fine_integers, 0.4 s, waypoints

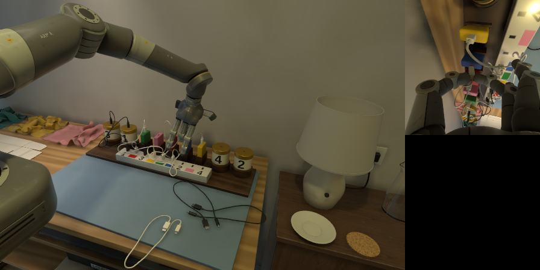R 791 -36 151, 18 25 -95, -98 -1 -19, 5, tips 0 -16 159, 30 93 177, 0 12 162, -30 94 177. Base. Camera -74 -423 627, 84 30 -45, 35 -93 4
79147,-3621,15128,-20369,19616,595,480,0,-1595,15860,3034,9329,17661,0,1215,16180,-3034,9442,17673,0,0,0

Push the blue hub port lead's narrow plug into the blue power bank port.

79328,-3652,14903,-20460,19767,849,0,0,-46,14863,3034,9363,17644,0,-1336,14430,-3034,9430,17690,14,0,-4
